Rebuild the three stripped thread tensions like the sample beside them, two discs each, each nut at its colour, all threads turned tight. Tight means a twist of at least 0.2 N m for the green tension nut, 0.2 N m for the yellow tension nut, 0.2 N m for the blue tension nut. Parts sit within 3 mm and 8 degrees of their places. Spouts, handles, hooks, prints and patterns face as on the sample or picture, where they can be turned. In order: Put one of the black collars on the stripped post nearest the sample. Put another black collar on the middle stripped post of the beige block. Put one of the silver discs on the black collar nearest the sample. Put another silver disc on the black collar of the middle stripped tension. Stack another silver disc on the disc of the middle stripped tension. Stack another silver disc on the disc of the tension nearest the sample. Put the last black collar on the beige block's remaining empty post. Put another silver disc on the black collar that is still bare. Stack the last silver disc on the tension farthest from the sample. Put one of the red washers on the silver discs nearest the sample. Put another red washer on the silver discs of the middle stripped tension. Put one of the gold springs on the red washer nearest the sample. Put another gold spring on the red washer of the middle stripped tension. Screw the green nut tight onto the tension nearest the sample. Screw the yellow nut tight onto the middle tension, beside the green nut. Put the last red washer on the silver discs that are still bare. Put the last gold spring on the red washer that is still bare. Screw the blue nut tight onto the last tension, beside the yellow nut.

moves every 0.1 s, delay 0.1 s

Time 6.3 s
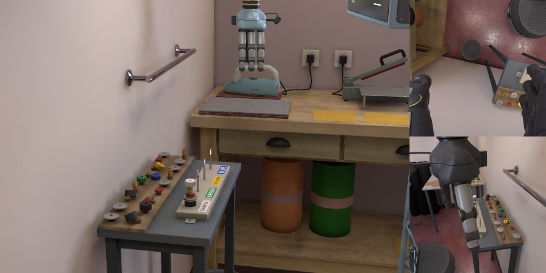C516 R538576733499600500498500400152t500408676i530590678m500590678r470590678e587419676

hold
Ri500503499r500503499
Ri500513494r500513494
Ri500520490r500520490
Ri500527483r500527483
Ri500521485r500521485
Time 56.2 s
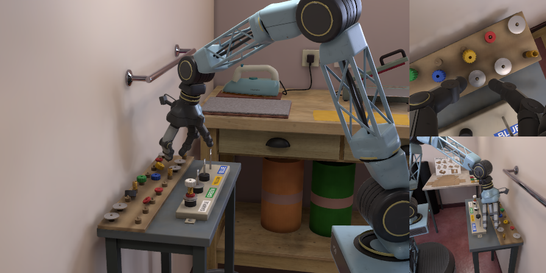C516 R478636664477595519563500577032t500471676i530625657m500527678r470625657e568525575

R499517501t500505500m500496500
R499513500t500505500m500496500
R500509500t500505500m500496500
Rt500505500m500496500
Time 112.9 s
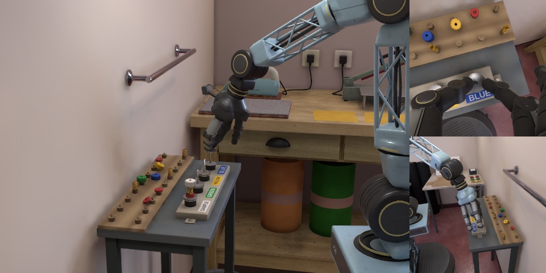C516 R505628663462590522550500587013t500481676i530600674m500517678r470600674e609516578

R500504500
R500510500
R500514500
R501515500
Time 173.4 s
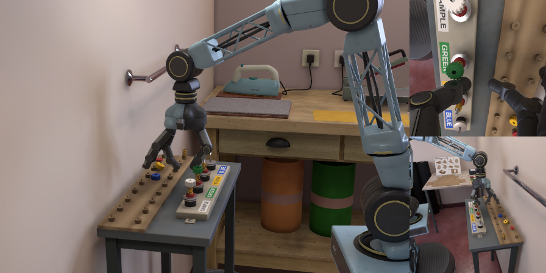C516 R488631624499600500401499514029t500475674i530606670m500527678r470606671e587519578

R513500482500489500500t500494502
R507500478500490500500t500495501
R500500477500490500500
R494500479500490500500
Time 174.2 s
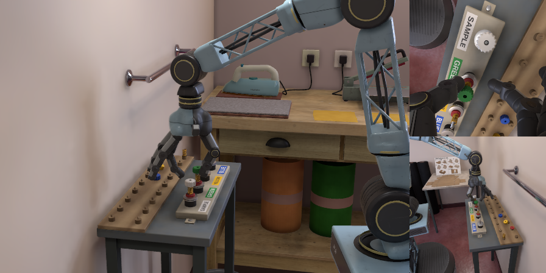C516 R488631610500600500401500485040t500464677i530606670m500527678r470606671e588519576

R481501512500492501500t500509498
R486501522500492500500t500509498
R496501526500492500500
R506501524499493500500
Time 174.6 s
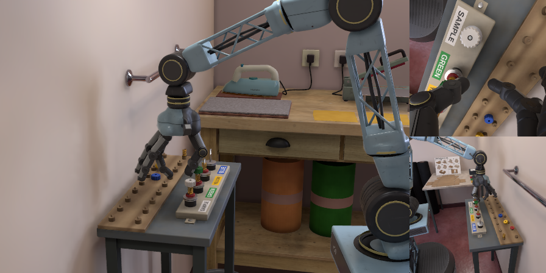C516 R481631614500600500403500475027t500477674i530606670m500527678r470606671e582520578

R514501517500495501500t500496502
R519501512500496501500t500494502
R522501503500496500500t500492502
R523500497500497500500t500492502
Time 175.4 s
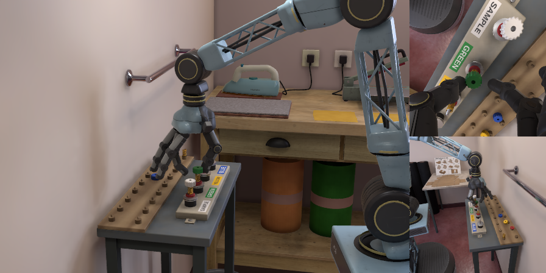C516 R493631617499600500406499465036t500468676i530606670m500527678r470606671e593518577

R505499501t500502500i500507496m500501500r500507496
Ri500512492r500513491
Ri500513491r500514490
Ri500511492r500511492
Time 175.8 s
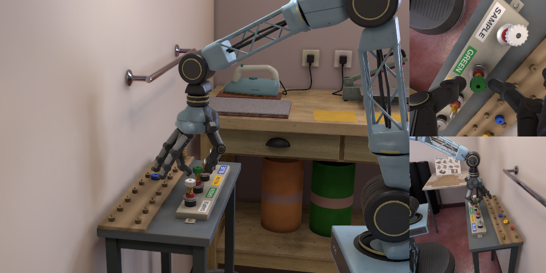C516 R494631617499600500406499465036t500469676i530614665m500528678r470615665e594518577

Ri500507494r500507495
R499500499i500504496r500503497
R497500497i500502498
R496500493i500505496
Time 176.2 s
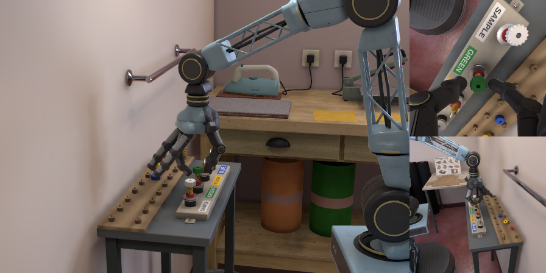C516 R494631617499600500406499465036t500469676i530620661m500528678r470623658e593518577

R496500488r500501499
R494499484i500503497
R490499483
R484500486t500503499
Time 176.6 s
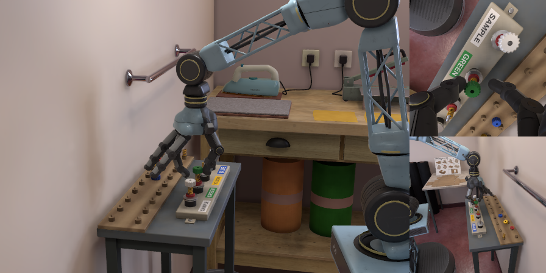C516 R492631612499600500406499466038t500467677i530624657m500528678r470624657e593518576

R479501492
R476500500t500507498
R477500511t500509498
R482500522t500508498
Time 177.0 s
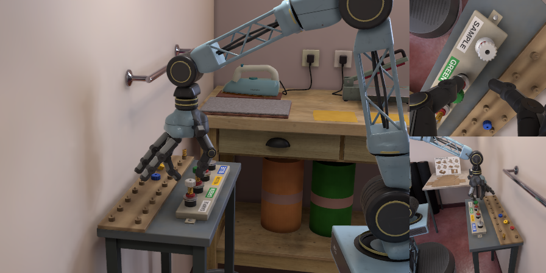C516 R485631608500600500406500467037t500468676i530625657m500528678r470624657e586519576

R492501527
R503501524
R512501521t500495502
R519501514t500493502
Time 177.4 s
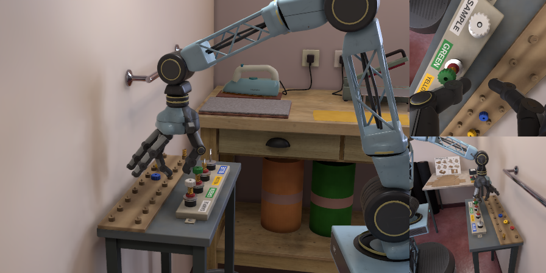C516 R482631617500600500406500466028t500477673i530625657m500528678r470624657e583520579

R523501506t500491503
R523500497t500491503
R520500488t500492502
R513500481t500495501
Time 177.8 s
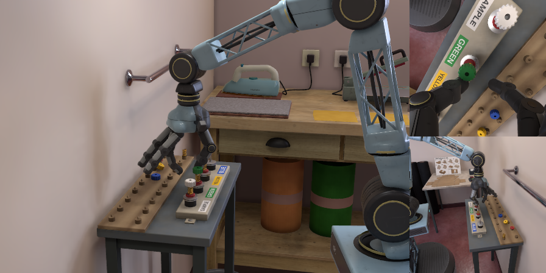C516 R490631619499600500406499465036t500469676i530625657m500528678r470624657e590518578

R505500479
R496500480
R489500483t500501500
R483500488t500503499
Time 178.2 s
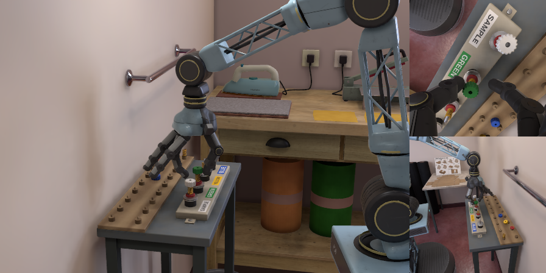C516 R492631611499600500406499466040t500465677i530625657m500528678r470624657e592518576

R478500495t500505499
R477500505t500507498
R479500516t500509498
R486500526t500508498
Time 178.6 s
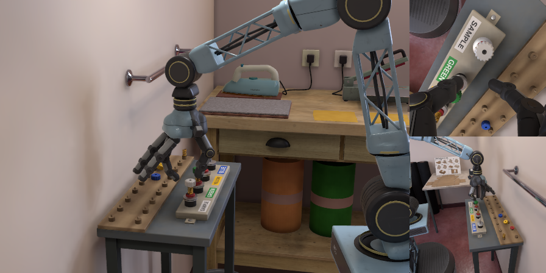C516 R484631608500600500406500467037t500468676i530625657m500528678r470624657e585519577

R497501529
R508502525t500497501
R515501520t500494502
R521501512t500492503
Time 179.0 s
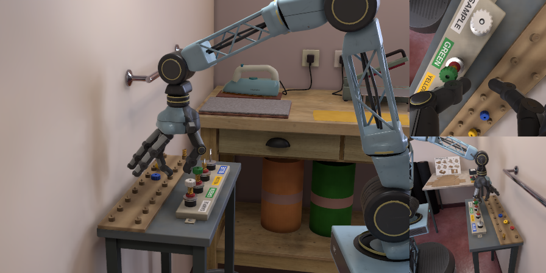C516 R483631618500600500406500466028t500477674i530625657m500528678r470624657e584520579

R525501504t500491503
R524500496t500493502
R517500490
R510499489t500499500
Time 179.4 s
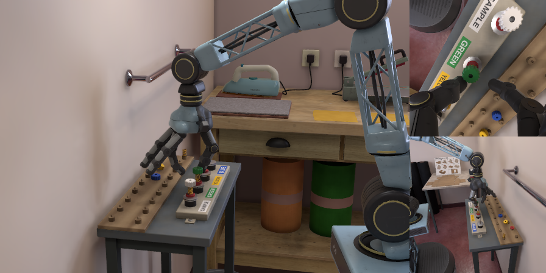C516 R492632619499600500406499466037t500468677i530625657m500528678r470624657e591518577

R506500494t500502499
R504499499
hold
hold
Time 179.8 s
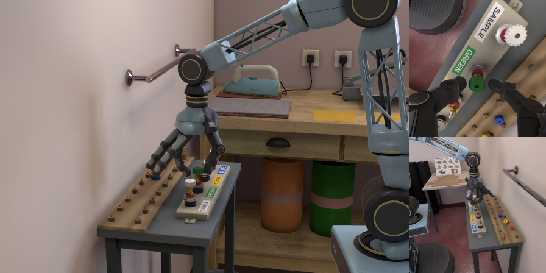C516 R494631617499600500406499465036t500469676i530625657m500528678r470624657e593518577

hold
R499500498
R497500496
R497500491
R496500486
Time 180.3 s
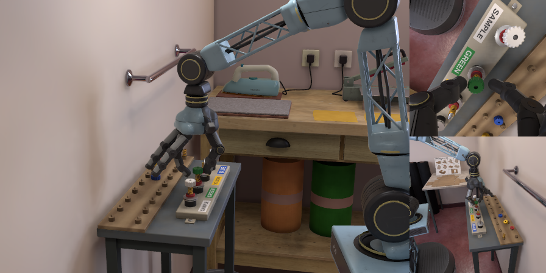C516 R493631615499600500406499465036t500469676i530625657m500528678r470624657e593518577

R493499483
R487500483
R480501489
R476500496t500505499
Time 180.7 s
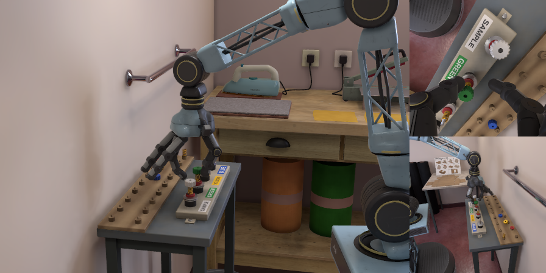C516 R489631609500600500406500466040t500465677i530625657m500528678r470624657e591518576

R476500507t500506499
R480500518t500508499
R489500527
R500501528
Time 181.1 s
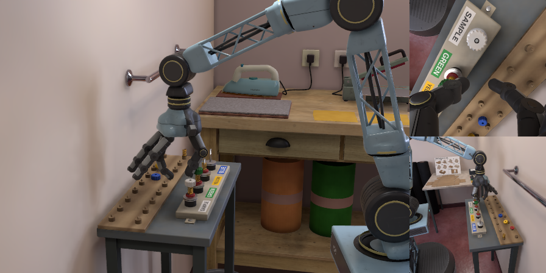C516 R481631613500600500406500466029t500477674i530625657m500528678r470624657e583520578

R511501524t500495501
R518501518t500493502
R524501509t500491502
R526500500t500491502
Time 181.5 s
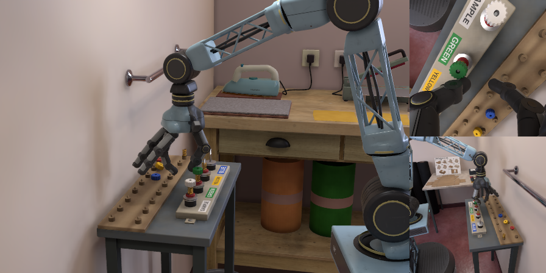C516 R487632621499600500406499466032t500473675i530625657m500528678r470624657e586519579

R521500492t500493501
R514499488
R508500491t500501500
R505499497
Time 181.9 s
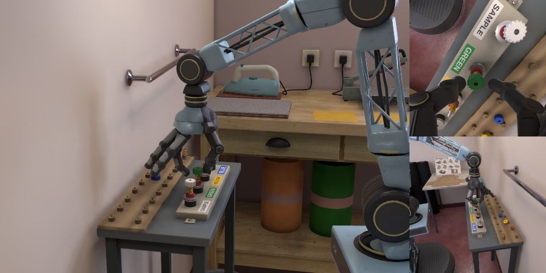C516 R494631617499600500406499465038t500467676i530625657m500528678r470624657e593518577

hold
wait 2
Rt500504500m500496500
Rt500506500m500494500
Rt500506500
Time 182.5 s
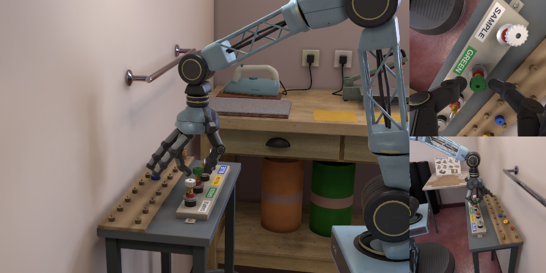C516 R494631617499600500406499465032t500471676i530625657m500526678r470624657e593518577

Rt500506500m500494500
Rt500502500m500499500
Rt500510496i500497503m500483494r500497503
Rt500521491i500493506m500468485r500493506
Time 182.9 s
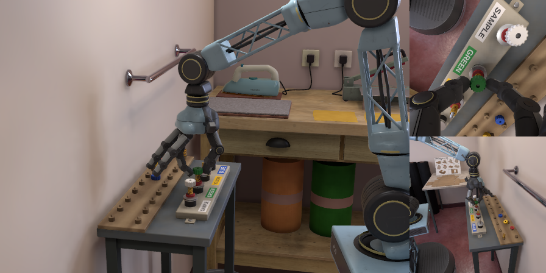C516 R494631617499600500406499465024t500475676i530624657m500523679r470624657e593518577

Rt500529486i500493506m500457476r500493506
R500500500500504500500i500492506r500492506
R501499500500512500500t500528487i500492506m500458477r500492506
R501499500500522500500i500492506r500492506
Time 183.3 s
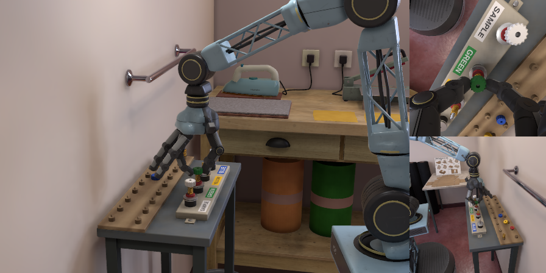C516 R494632617499600500404499472021t500477675i530615665m500521678r470614665e593518577

R501499500500531500500i500492505r500492505
R501499500500537500500i500492505r500492505
R501499500500539500500i500492505r500492505
R500499500500534500500i500492504r500492505
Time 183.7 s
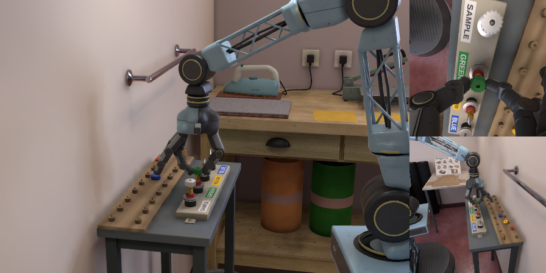C516 R494632617499600500402499520021t500477675i530605672m500521678r470605672e594518577

R500499500500525499500
R500499500500514499500
R500499500500506500500i500495502r500499500
hold
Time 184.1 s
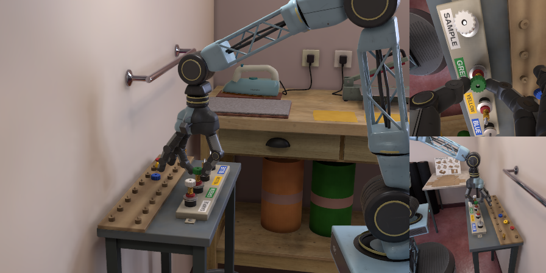C516 R495632617500600500410499543021t500477675i530598675m500521678r470599675e593518577

hold
Rr500497501
hold
hold
R500498500
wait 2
Ri500514493r500515492
Ri500517491r500517490
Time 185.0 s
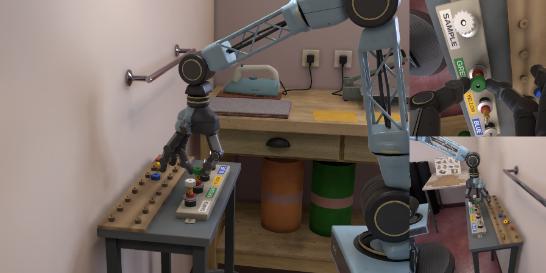C516 R495632617499600500410499543021t500477675i530595676m500521678r470597675e593518577

Ri500516490r500516490
Ri500516489r500515489
Ri500515488r500513490
Ri500511491r500510491
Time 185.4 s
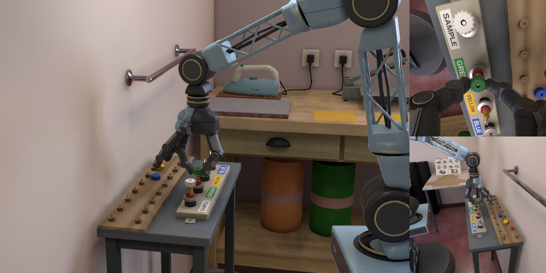C516 R495632617499600500410499543021t500477675i530619662m500521678r470619662e593518577

hold
Ri500505495
hold
hold
